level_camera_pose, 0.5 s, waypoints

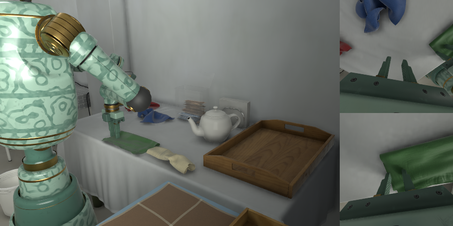R -279 481 1177, -1 100 0, 72 1 -69, 30. L -279 380 1371, 1 100 0, -23 1 -97, 31. Base. Camera 495, -1 31 95, 100 5 0
R430620544499600500572501431030 L430595593501600500477501403031 B500500500

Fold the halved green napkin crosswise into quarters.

R430621544499600500572501431026
